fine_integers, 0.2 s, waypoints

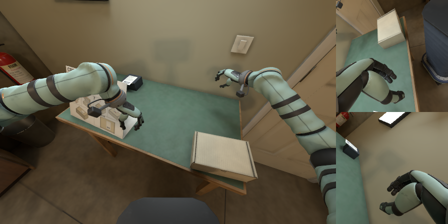R 646 -266 229, 47 18 -86, 74 45 50, 28, tips 13 19 105, 18 59 105, 3 60 105. L 393 142 199, -17 30 -94, -22 92 33, 30, tips 13 -18 105, 18 -61 106, 3 -61 105. Base. Head 0 40. Camera 151 -3 556, 67 0 -74, 0 -100 0
64553,-26593,22901,13747,23836,5844,2762,1293,1923,10462,1775,5920,10540,350,5971,10546,39256,14223,19861,3745,-29417,-4860,3003,1294,-1805,10454,1760,-6059,10567,346,-6077,10522,0,0,0,-2,6995

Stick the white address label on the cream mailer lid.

64479,-26554,22974,13738,23826,5831,2798,1318,1866,10446,1774,5938,10543,351,5988,10552,39183,14268,19891,3744,-29428,-4832,2998,1285,-1823,10453,1759,-6073,10570,347,-6088,10562,2997,5470,375,-11,6994
